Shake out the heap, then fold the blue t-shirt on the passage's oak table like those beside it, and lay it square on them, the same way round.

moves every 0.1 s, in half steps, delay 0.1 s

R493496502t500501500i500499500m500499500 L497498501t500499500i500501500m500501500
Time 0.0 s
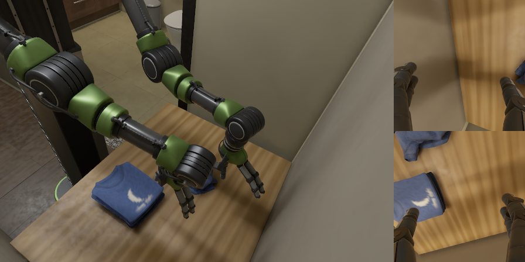C547 R496670341500600500569500428126t500425646i512574647m488574647e432588362 L548669354533588465439548564126t500575645i512426647m488426647e480612425

R496498499494508498500t500509500i500491500m500491500 L501494504498492499500t500491500i500509500m500509500
R501500496487518495500t500512500i500488500m500488500 L506490508496480501500t500488500i500512500m500512500
R503504492480528495500t500511499i500489499m500489499 L509486511494468500500t500489500i500511500m500511500
R505504493479534495500t500510499i500490499m500490499 L512484515492462499500t500489500i500511500m500511500
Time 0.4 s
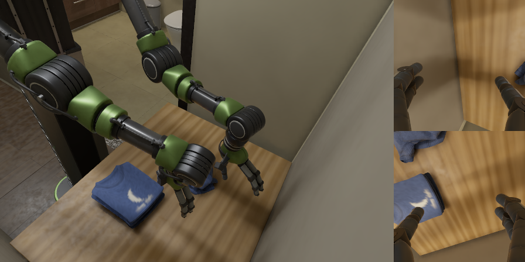C547 R496670340501600496565496424111t500435646i512563647m488563647e431590362 L549669354535587466436549559111t500565646i512436647m488436647e480612425

R503502492479536495500t500504501i500497501m500497501 L511482517491460501500t500496501i500503501m500503501
R502500494480538495500t500519501i500486501m500486501 L511482517491460501500t500483501i500513501m500513501
R499498496481538493500t500506501i500495501m500495501 L509482518492458504500t500498500i500500499m500500499
R499496497483538494500t500517499i500486500m500486500 L508482520492458504500t500487500i500510500m500510500
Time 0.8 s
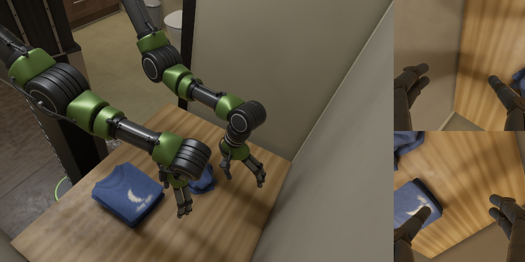C547 R498671339501598483545484412082t500451647i512550648m488550648e426599366 L551666357542586472423551538086t500551647i512448648m488448648e480613427

R496494501484540492500t500494499i500504499m500504499 L505484521492460504500t500503499i500498499m500498499
R493494502486540493500t500492499 L504484520492460504500t500504499
R489492507487540494500 L501484522494460506500t500507499
R489490509490540492500 L501484522494460506500
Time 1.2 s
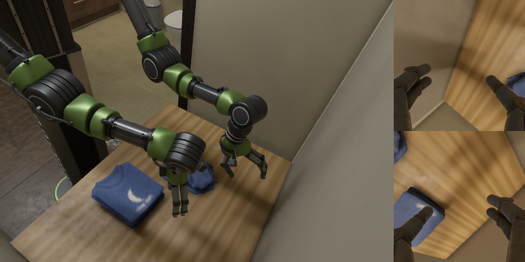C547 R498670338500597475527476407088t500447646i512552647m488552647e422604368 L553664360546586478416550520089t500553646i512447647m488447647e479615429

R487490513490542492500 L498484523493460508500
R485488514492542493500 L498484523493460508500
R482486515493542491500 L494484523495460509500
R481486519494542492500 L492486523495460509500
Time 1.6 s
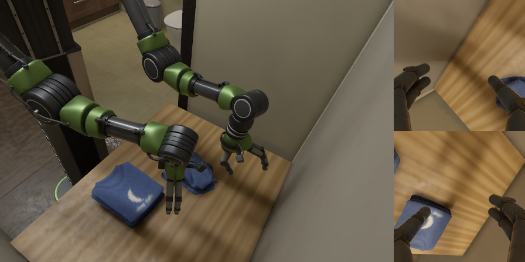C547 R496668340497595470500470405092t500445646i512554647m488554647e416611372 L553661364546588486411546495092t500555646i512446647m488446647e479616431

R478486522497542490500 L490486524494460511500
R477484524499542491500 L488486523494460511500
R476482526501542490500 L488484523495460513500
R475482529501542490500 L486484523495460513500
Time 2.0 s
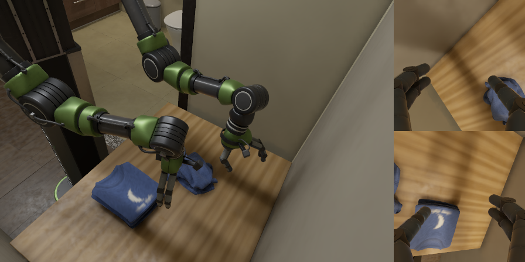C547 R493666343495595469479469407092t500445646i512554647m488554647e412615374 L552660368543590492412541476092t500555646i512446647m488446647e479617433

R474482531503540491500 L484486522495462513500
R473480535505540491500 L481486523495462515500
R472478537508540490500 L478486522495462515500
R469476540508540490500 L478484522497462516500
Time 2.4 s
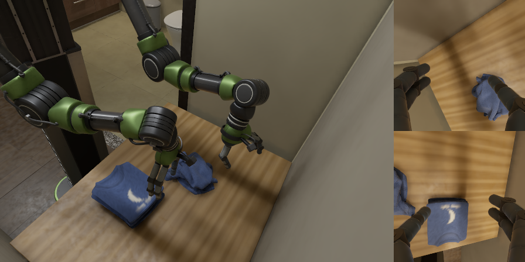C547 R488663349493596473454473416092t500445646i512554647m488554647e404621378 L549657372536593499417531454092t500555646i512446647m488446647e479618435

R469476542510540489500 L476484519496462518500
R469474542512540489500 L474482519496462518500
R468472544514540490500 L472482520496464518500
R467472546514540490500 L470482519498464518500
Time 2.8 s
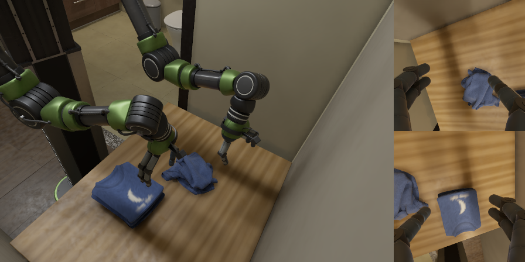C547 R484659356493598480436480425092t500445646i512554647m488554647e399625380 L546655375527596504425524438092t500555646i512446647m488446647e478619436

R466470550517538489500 L468482519497464520500
R465468551518538489500 L467480516497464522500
R465464553521536488500 L467480516497464522500
R465464553521536488500 L466478514497466522500
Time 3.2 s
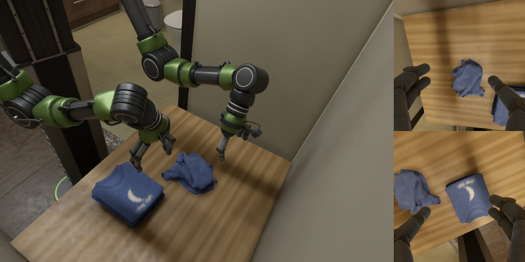C547 R479654364496599490421491440092t500445646i512554647m488554647e392629383 L540652378515599506437514424092t500555646i512446647m488446647e478620438

R472470543518528491500 L471482511498472518500
R482480528
hold
R495496502503502499500
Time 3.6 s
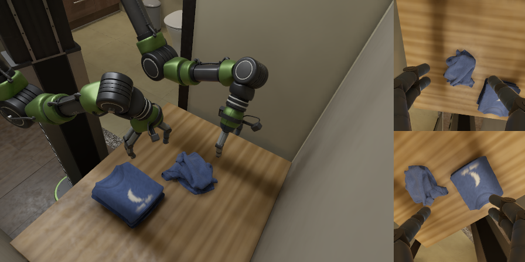C547 R475650371500600500412500452092t500445646i512554647m488554647e385631386 L536650379505600507448508415092t500555646i512446647m488446647e477621440

hold
L497498501
hold
hold
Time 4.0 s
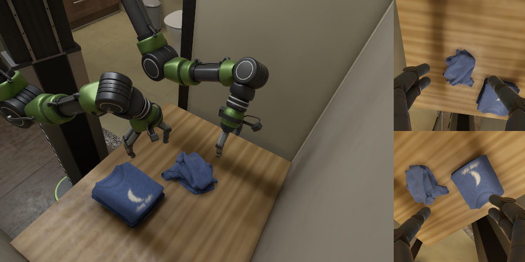C547 R475650371500600500412500452092t500445646i512554647m488554647e385631386 L536650379504600507448508415092t500555646i512446647m488446647e477621440

R495498502 L495498502
R495498502 L493496502
hold
R496498501
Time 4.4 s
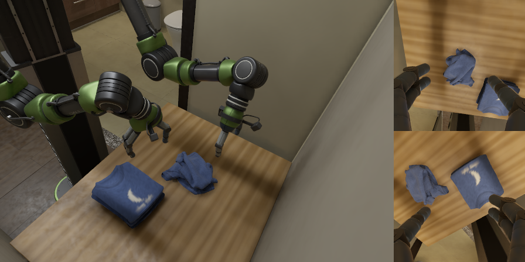C547 R475650371500600500412500452092t500445646i512554647m488554647e385631386 L536650380504600507448508415092t500555646i512446647m488446647e477621440

L497498501
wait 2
R497502501 L497500501
R497512501e503512499 L497510501e503510499
R497526501e503526499 L496526501e503526499
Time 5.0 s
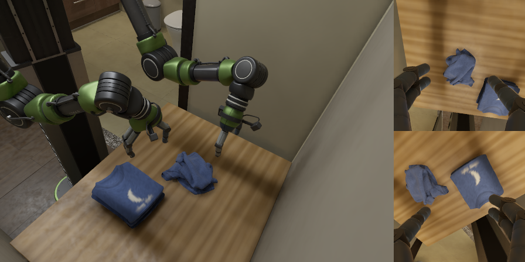C547 R475650371500600500412500452092t500445646i512554647m488554647e385631386 L536650380504600507448508415092t500555646i512446647m488446647e477621440

R496542501e503542499 L496542501e503542499
R498558499e500552500 L497556501e501550498
R498564499e498556499 L497564501e500554500
R498562499e500556500 L497562501e501554498
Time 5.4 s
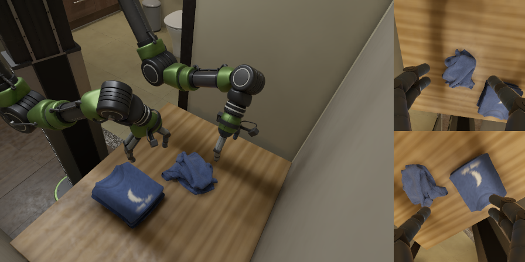C547 R475659371500600500412500452092t500445646i512554647m488554647e384639386 L536659380504600507448508415092t500555646i512446647m488446647e477629440

R496556501e500554500 L497556501e503554499
R496552501e503554499 L497552501500500500500e503552497
R497554501e502554501 L497552501e503552497
R497554501e503554499 L498552499e503552497
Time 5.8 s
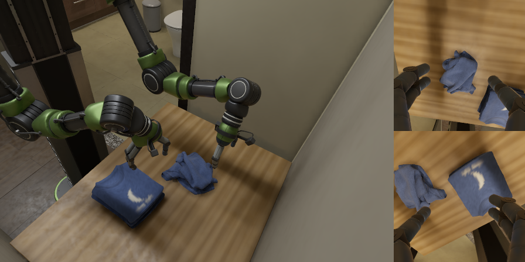C547 R475668371500600500412500452092t500445646i512554647m488554647e384648386 L536668380504600507448508415092t500555646i512446647m488446647e477638440

R497554501e503554499 L498552499e503552497
R498554499e503554499 L498552499e503554499
R498552499e503554499 L496552501e501554498
R498548499e505554498 L496548501e503552497
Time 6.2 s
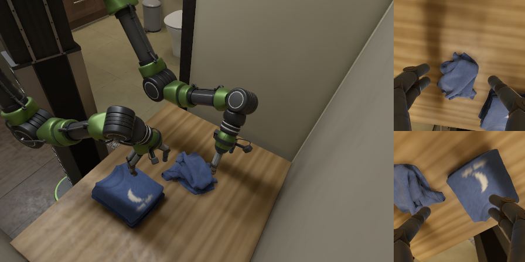C547 R475676371500600500412500452092t500445646i512554647m488554647e384655386 L536676380504600507448508415092t500555646i512446647m488446647e477645440

R497536501e507550498 L496538501e504548495
R497522501e507534498 Le506532496
hold
hold
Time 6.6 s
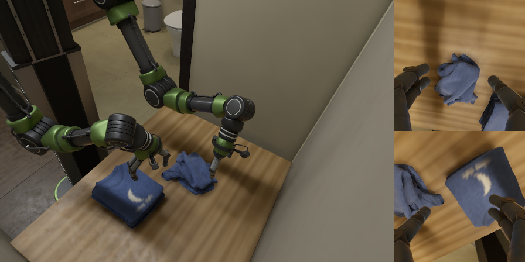C547 R475682371500600500412500452092t500445646i512554647m488554647e385664386 L536682380504600507448508415092t500555646i512446647m488446647e477654440

L497500501
hold
hold
R512506525500508500500t500507500i500493500m500493500 L497518501500498500500t500496500i500505500m500505500
R527514550500514500500t500512500i500488500m500488500 L499534502497496501500
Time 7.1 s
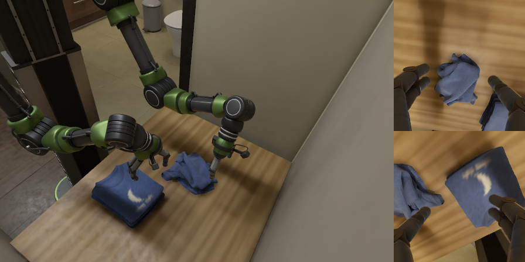C547 R475682371500600500412500452092t500445646i512554647m488554647e385664386 L536682380504600507448508415092t500555646i512446647m488446647e477654440

R538524566500520500500t500512500i500488500m500488500 L499548504t500496500i500505500m500505500
R540530569498520499500t500509500i500493500m500493500 L498552506496496501500t500496500i500505500m500505500
R537536564498522499500t500502500i500498500m500498500 L498554506496496501500t500496500
R533540558498522499500t500511498i500492499m500492499 L499554504496494501500t500496500i500503500m500503500
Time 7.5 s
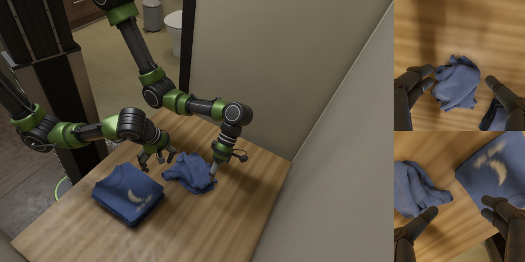C547 R481686381500600500408500462067t500458646i512542647m488542647e386664388 L536690380503600505450506414080t500550646i512453647m488453647e476655442

R526542547501522498500t500499500i500499500m500499500 L499554504497494503500t500492500i500506500m500506500
R521546537501520498500t500498500 L499554502t500498500i500501500m500501500
R516550527501518498500 L499554504496496501500
R512556521500516500500 L497554503496496501500
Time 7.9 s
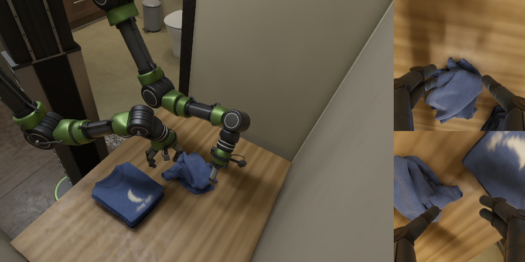C547 R486694388500600500404500473064t500459645i512540647m488540647e387664391 L536699381502600504452504412071t500545646i512456647m488456647e474656444

R507562515500514500500 L497554503496496501500
R506568513499512497500 L497552503496494501500
R503574510499510497500 L499552504496494501500
R502576507501510498500 L499550504
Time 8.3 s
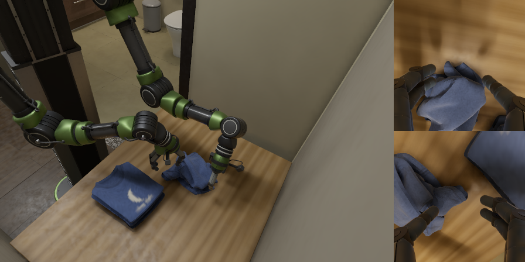C547 R488704391500600500402499481065t500458645i512541647m488541647e386664393 L536708381501600501455502411073t500546646i512455647m488455647e473658445

R499556504 L497536503497498501500
L497520501
hold
hold
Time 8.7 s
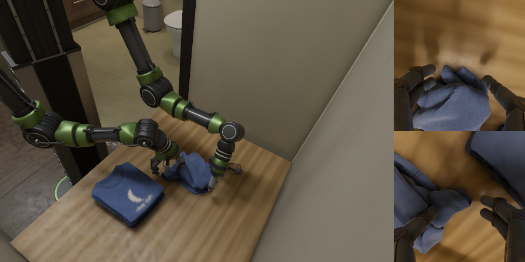C547 R488713392500600500401500485065t500458645i512541647m488541647e385664393 L536714381500600500456500410073t500546646i512455647m488455647e472658446

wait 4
R500498500 L498498499
L499498497
hold
hold
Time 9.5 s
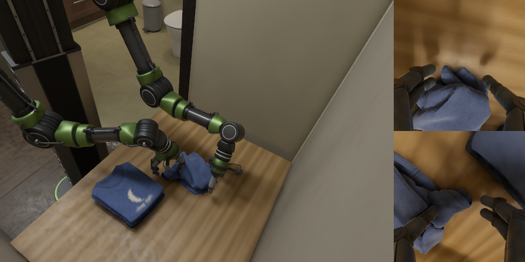C547 R488713391500600500401500485065t500458645i512541647m488541647e385664393 L536714381500600500456500410073t500546646i512455647m488455647e473658446

hold
R498512499 L492508504
R498524499 L489518507
R498534499 L486528510
R498534499 L486528510500498500500
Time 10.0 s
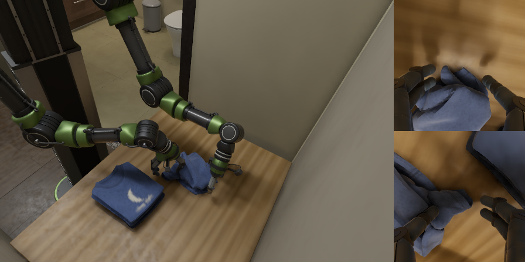C547 R489714391500600500401500485065t500458645i512541647m488541647e385664393 L536715381500600500456500410073t500546646i512455647m488455647e472658446

R497526501 L489520507
Rt500499500 L492510504
hold
hold
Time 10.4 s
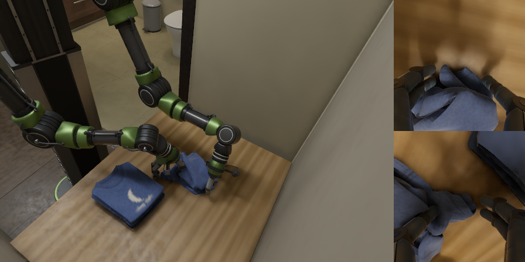C547 R489719391500600500401500485065t500458645i512541647m488541647e385664393 L534719383500600500457500410073t500546646i512455647m488455647e470659447

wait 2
R498500499 L497500501
R498502499
Rt500499501 L497502501
R498502499
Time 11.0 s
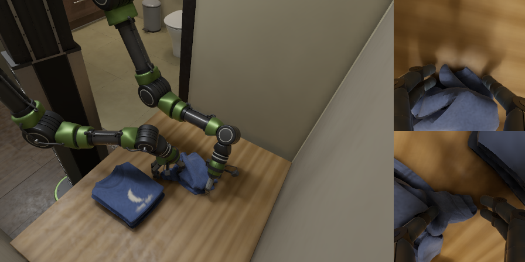C547 R489719391500600500401500485065t500458645i512541647m488541647e385664393 L534720383500600500457500410073t500546646i512455647m488455647e470659447

R498502499
L498500499
R497504501
L498500499
Rt500499500 L498500499
L498502499
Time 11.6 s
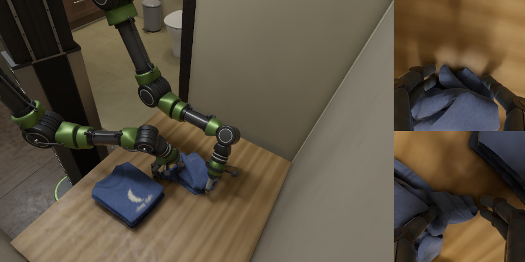C547 R489720391501600500401501485065t500458646i512541647m488541647e385664393 L534720383500600500457500410073t500546646i512455647m488455647e470659447

hold
hold
Rt500499499
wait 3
R498504499499500497500 L497500501
R496504499499500496500t500499501 L497504501
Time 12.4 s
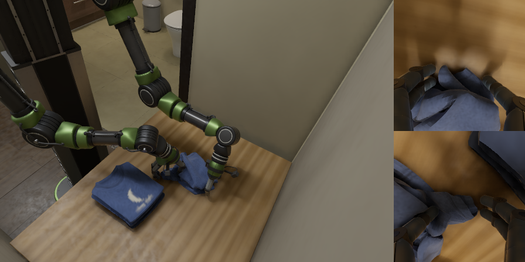C547 R489720391501600500401501485065t500458645i512541647m488541647e384664393 L534721383500600500457500410073t500546646i512455647m488455647e470659447

R496504501500500494500
R496504501501500492500
R496506501501500492500 L498502499
R496506499501500492500 L498502499
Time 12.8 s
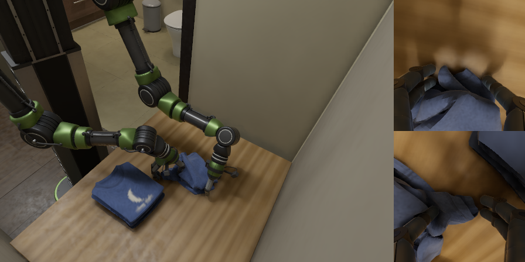C547 R489720391505600500401505485065t500458645i512541647m488541647e382665393 L534721383500600500457500410073t500546646i512455647m488455647e470659447

hold
hold
L499502502
hold
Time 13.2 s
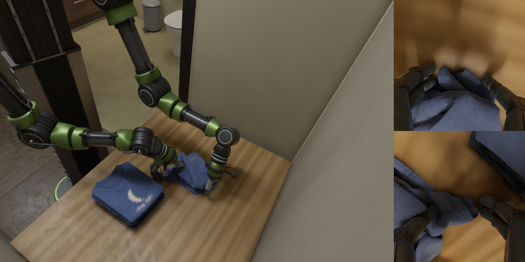C547 R489721391508600501402508485065t500458645i512541647m488541647e380666393 L534722383500600500457500410073t500546646i512455647m488455647e471659447

hold
R497504501
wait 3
Rt500504500i500495500m500495500 Lt500495500i500505500m500505500
Rt500505500
Rt500505500i500495500m500495500 Li500505500m500505500
Rt500505500i500495500m500495500 Lt500495500i500505500m500505500
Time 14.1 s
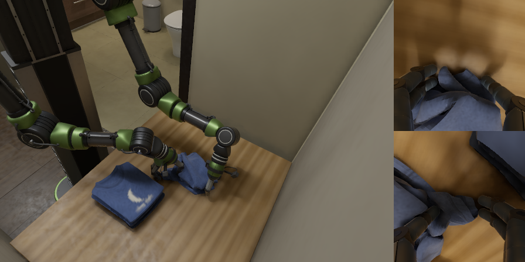C547 R489721391508600501402508485058t500461645i512536647m488537647e380666393 L534722383500600500457500410067t500542646i512458646m488458646e471659447

Rt500505500i500495500m500495500 Lt500495500i500505500m500505500
Rt500505500i500495500m500495500 L496500499t500495500i500505500m500505500
Rt500505500i500495500m500495500 Lt500495500i500505500m500505500
Rt500505500i500495500m500495500 Lt500495500i500505500m500505500
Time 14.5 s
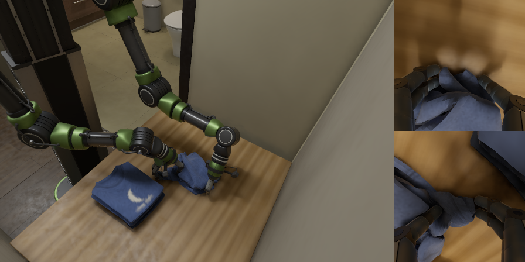C547 R489721391509600501402509485051t500464645i512531647m488532647e380666393 L534722383500600500457500410059t500538646i512462646m488462646e471659447

R496504501t500505500i500495500m500495500 L497502501t500495500i500505500m500505500
Rt500505500i500495500m500495500 Lt500495500i500505500m500505500
Rt500505500i500495500m500495500 Lt500495500i500505500m500505500
Rt500505500i500495500m500495500 L497500501t500495500i500505500m500505500
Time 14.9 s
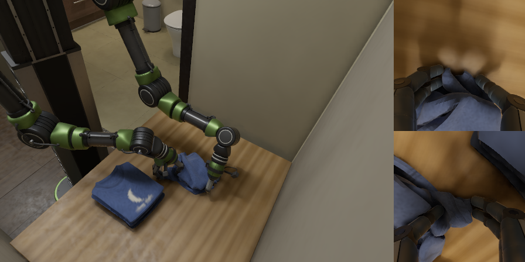C547 R489721391509600501402509485042t500466646i512526647m488526647e380666393 L534722383500600500457500410049t500534646i512468646m488467646e471659447

Rt500505500i500495500m500495500 Lt500495500i500505500m500505500
Rt500505500i500495500m500495500 L497502501t500495500i500505500m500505500
Rt500505500i500495500m500495500 Lt500494500i500505500m500505500
Rt500505500i500495500m500494500 Lt500494500i500505500m500505500
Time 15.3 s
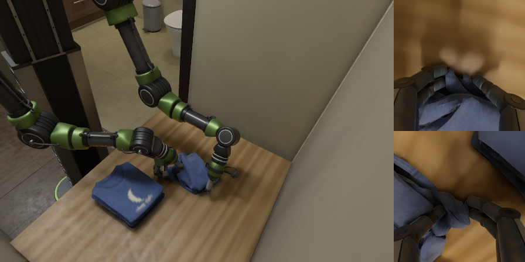C547 R489721391509600501402509485034t500469646i512520647m488521647e380666393 L534722383500600500457500410039t500530646i512473646m488473646e471659447

Rt500500499i500495500m500494500 Lt500494500i500505500m500505500
Rt500499500i500495500m500494500 Lt500494500i500505500m500505500
Ri500494500m500494500 Lt500494499i500505500m500505500
Ri500494500m500494500 Lt500494499i500505500m500505500
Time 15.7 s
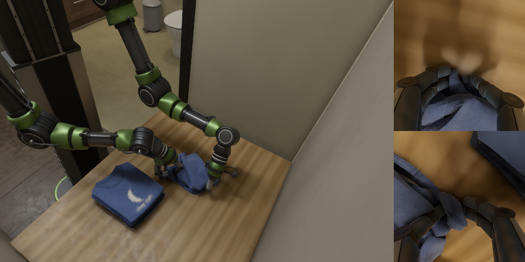C547 R489721391509600501402509485027t500469645i512513647m488514647e380666393 L534722383500600499457499410026t500523646i512480646m488479647e471659447

Ri500494499m500494499 Lt500494500i500505500m500505500
R496504501i500494500m500493499 L497500501i500505500m500505500
Ri500495500m500494499 Lt500496500i500505500m500505500
Ri500495500m500494500 Lt500495500i500505500m500505500
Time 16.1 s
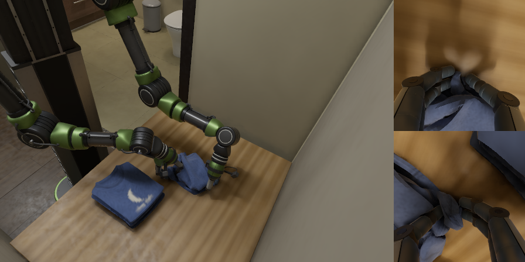C547 R489721391509600501402509485022t500469645i512507647m488508647e380666393 L534721383500600500457500410017t500518646i512485646m488483647e471659447

Ri500494500m500495500 L497502501t500495500i500505500m500505500
Ri500495500m500494500 Lt500495500i500505500m500505500
Rt500508498i500494497m500493497 Lt500495500i500505500m500505500
Rt500523493i500485491m500484491 Lt500495500i500505500m500505500
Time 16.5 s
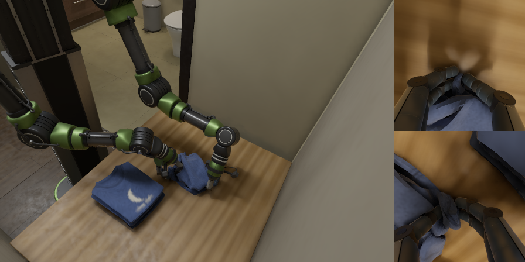C547 R489721391509600501402509485017t500469646i512502647m488504647e380666393 L534721383500600500457500410006t500513646i512491647m488489647e471659447

Rt500534486i500478486m500476485 Lt500495500i500505500m500506500
R496502501t500532485i500479487m500478486 Lt500494500i500505500m500506500
R496502501 Lt500494500i500505500m500506500
Rm500479487 Lt500493499i500505500m500507499
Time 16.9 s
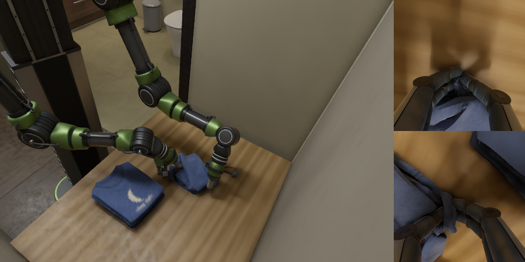C547 R489721391508600501402508485002t500477643i512496643m488498644e380666393 L534721383500600500457500410000t500509646i512496647m488493648e471659447

R496504501 L497502501t500490495i500507497m500509496
Ri500480487 Lt500477487i500517491m500520490
L497502501t500467477i500526484m500529483
R496504501 Lt500466476i500527483m500531482
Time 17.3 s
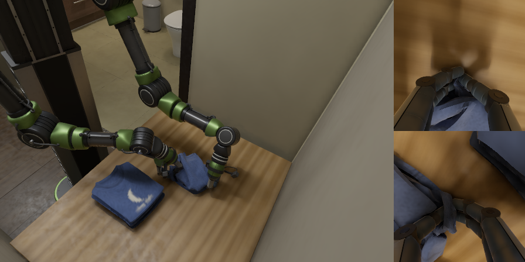C547 R489721391508600501402508485002t500477643i512496643m488497644e380666393 L534721383500600500457500410000t500506645i512501646m488494648e471659447

Li500524484
hold
hold
Li500521486
hold
L497502501
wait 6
L498500499
hold
hold
R496504501 L497502501
hold
hold
hold
L498500499
hold
L498502499
hold
hold
L497500501
hold
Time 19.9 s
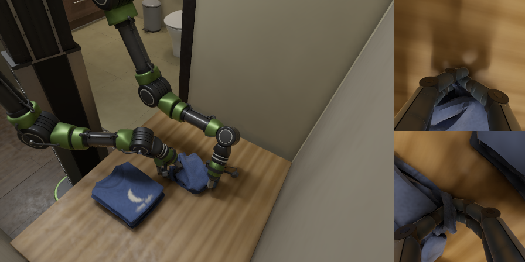C547 R489721391508600501402508485002t500477643i512496643m488498644e380666393 L534721383500600500457500410000t500505645i512505644m488494647e471659447

hold
R496504501
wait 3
R496498501e503492499 L498494499e503492499
R496486501e503480499 L498482499e503480499
R496470501e503464499 L498466499e503464499
R496454501e503452499 L498450499e503452499
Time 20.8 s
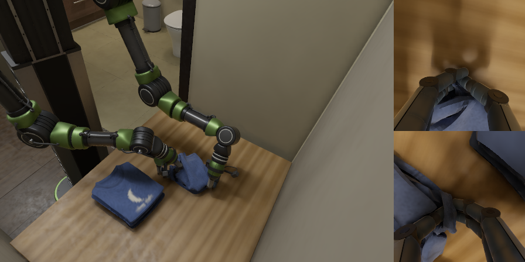C547 R489720391508600501402508485002t500477643i512496643m488498644e380665393 L534720383500600500457500410000t500505644i512505644m488494647e471658447

R497438501e503446499 L497436501e503446499
R497432501e503444499 L497430501e503444499
R498434499e503444499 L497434501e503444499
R498440499e503444499 L498440499e503444499
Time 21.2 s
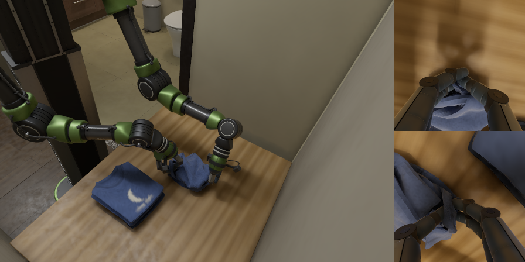C547 R489709392508600500401508485002t500477643i512496643m488498644e380654393 L534709383500600500457500410000t500504644i512505644m488494647e470648447

R498442499e503444499 L498444499e503444499
R498444499e503444499 L498442499e503444499
R497446501e503444499 L496444501e503444499
R497446501e503444499 L496444501e503444499
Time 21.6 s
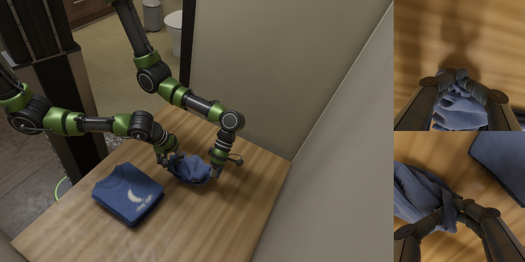C547 R489701391508600500401508485002t500477643i512496643m488498644e381648393 L534701383500600500457500410000t500504644i512505644m488494647e470641447

R497446501e501444498 L496446501e503444499
R498442499e501444498 L497444501e503444497
R498444499e501444498 L497444501e503444497
R496442499e501444498 L498442499e503444497
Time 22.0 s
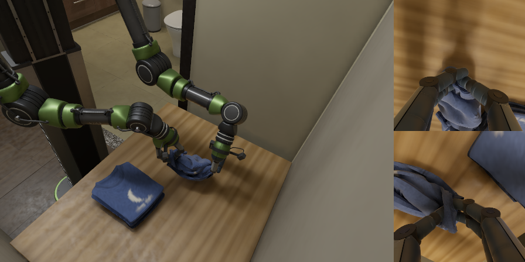C547 R489692391508600500401508485002t500477643i512495643m488498644e381639393 L534692383500600500457500410000t500504644i512505644m488494647e470632447

R496444501e501444498 L498444499e503444497
R496444501e501444498 L498444499e503444497
R497450501e503444499 L497450501e503444497
R497460501e503448499 L497460501e503446497
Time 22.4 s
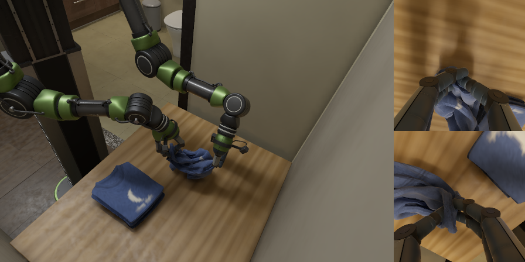C547 R489683391508600500401508485002t500477643i512495643m488498644e380630393 L534683383500600500457500410000t500504644i512505644m488494647e470623447

Re503464499 L497474501e503462497
hold
hold
hold
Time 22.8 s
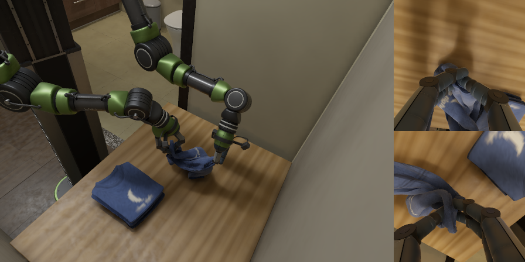C547 R489680392508600500401508485002t500477643i512495643m488498644e381623393 L534680383500600500457500410000t500504644i512505644m488494647e471617447

hold
hold
hold
hold
